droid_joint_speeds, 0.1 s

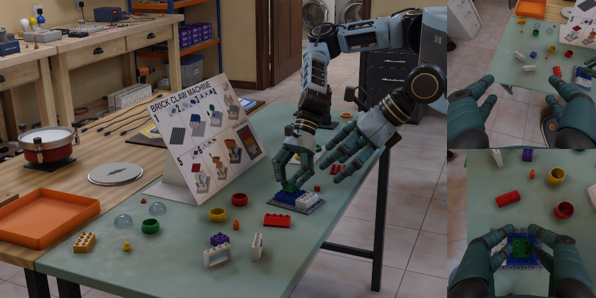R joints 82 32 -110 106 -129 40 -47, 481 13 69, 37 45 -81, 77 -63 0, 20, tips 19 -18 131, 19 18 131, -19 21 132, -19 -21 132. L joints 84 110 -83 134 -94 46 -81, 442 359 258, 66 -21 -72, -30 -95 0, 85, tips 19 50 131, 19 -51 131, -19 -50 131, -19 50 131. Torso joints 700. Base. Camera 685 1376 669, -2 -94 -35, -100 4 -4

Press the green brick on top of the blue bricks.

[-0.01, -0.01, 0.00, -0.03, 0.00, -0.02, -0.01, 0.82, 0.000, 0.000, 0.000, 0.000, 0.000, 0.000, 0.000, 0.000, 0.000, 0.000, 0.000, 0.000, 0.00, 0.00, 0.00, -0.01, 0.00, 0.00, 0.00, 0.24, 0.000, 0.000, 0.000, 0.000, 0.000, 0.000, 0.000, 0.000, 0.000, 0.000, 0.000, 0.000, 0.000, 0.000, 0.000, 0.00]
